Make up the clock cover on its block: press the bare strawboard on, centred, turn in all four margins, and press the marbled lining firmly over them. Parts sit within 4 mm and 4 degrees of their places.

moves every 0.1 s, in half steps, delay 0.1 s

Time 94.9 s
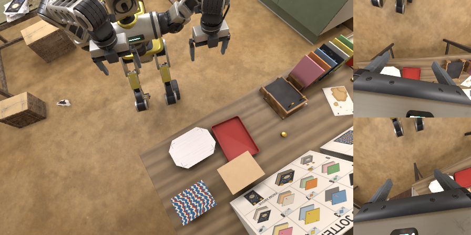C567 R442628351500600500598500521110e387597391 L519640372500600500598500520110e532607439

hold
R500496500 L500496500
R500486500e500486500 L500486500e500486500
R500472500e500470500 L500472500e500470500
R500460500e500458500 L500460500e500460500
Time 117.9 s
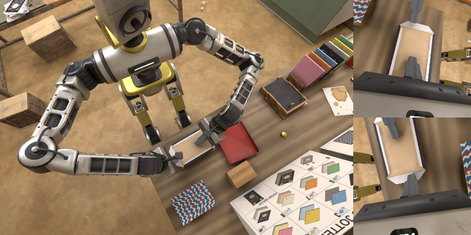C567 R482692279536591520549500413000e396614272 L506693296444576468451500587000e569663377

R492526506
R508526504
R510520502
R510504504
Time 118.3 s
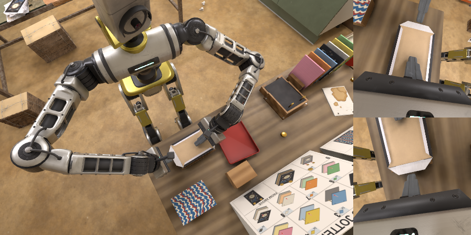C567 R477697279535591520549500413000e393615272 L506693296444576468451500587000e569663377

R508490504
R510478504
R514476507
R520482511
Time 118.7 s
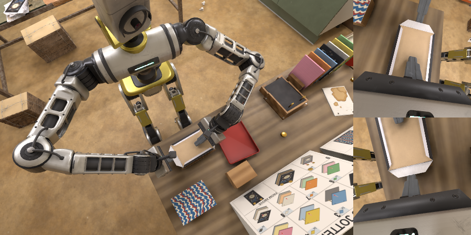C567 R479695280535591520549500413000e394615272 L506693296444576468451500587000e569663377

R523488513
R529494515
R533498517
R531502517
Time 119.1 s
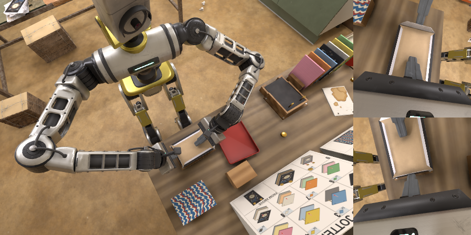C567 R484692283535591520549500413000e398613272 L506693296444576468451500587000e569663377

R525504513
R514508507
R506512502
R502510500
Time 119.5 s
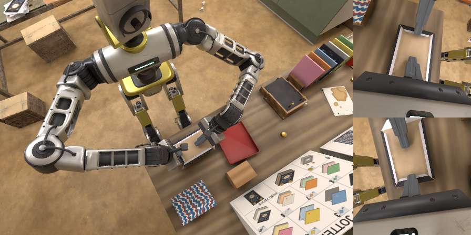C567 R489693286535591520549500413000e404613271 L506693296444576468451500587000e569663377

R502506500
R504496502502500496500
R508486504504500492500
R522486511507500486500e492508498
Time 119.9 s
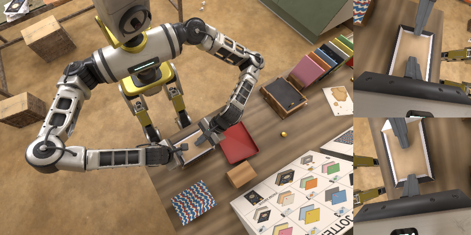C567 R489693286536591520549500413000e404614271 L506693296444576468451500587000e569663377

R533494519509498482500e500518496
R533506519509500484500e506524496
R523514513506500490500e510518498
R514514507504500494500e506516498
